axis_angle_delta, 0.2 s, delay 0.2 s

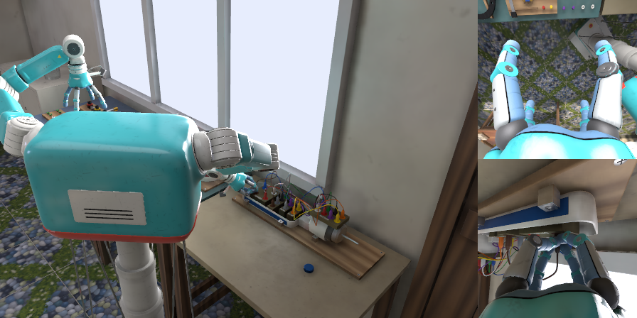R 484 -373 72, 23 -73 -64, 82 -20 53, 2, tips 0 -2 119, 7 0 121, 0 14 122, -12 0 122. L 407 259 474, 1 0 -100, 0 -100 0, 126, tips 0 73 123, 73 0 123, 0 -73 123, -73 0 123. Base. Camera -930 -368 1046, 86 4 -50, 5 -100 2

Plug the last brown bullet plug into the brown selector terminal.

right position: 0.0 0.0 -0.1; gripper: 1.4; thumb: 0.0 -0.9 0.2; index: 0.7 0.0 0.0; middle: 0.0 0.6 0.0; ring: -0.6 0.0 0.0
left position: 0.0 0.0 0.0; rotation: 0.07 -1.00 -0.02 0.1
